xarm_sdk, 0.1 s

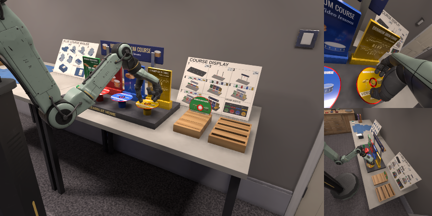R 441 -389 109, -1 0 -100, 40 -92 0, 48, tips 19 23 148, 31 90 150, 8 90 150, -13 48 80. Base. Camera -493 -425 485, 91 -4 -41, -2 -100 4
arm.set_servo_cartesian([441.4, -389.4, 109.1, 179.9, 0.4, 23.4])
arm.set_gripper_position(353)
arm.move_thumb(19.1, 22.6, 148.4)
arm.move_index(30.9, 89.5, 150.3)
arm.move_middle(8.0, 89.5, 150.3)
arm.move_ring(-13.4, 48.1, 80.0)
base.move(0.0, 0.0, 0.0)

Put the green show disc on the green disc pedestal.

arm.set_servo_cartesian([440.9, -398.7, 118.5, 179.9, 0.4, 24.2])
arm.set_gripper_position(297)
arm.move_thumb(19.1, 27.6, 148.4)
arm.move_index(31.0, 83.0, 149.3)
arm.move_middle(8.0, 83.5, 149.3)
arm.move_ring(-13.4, 48.1, 80.1)
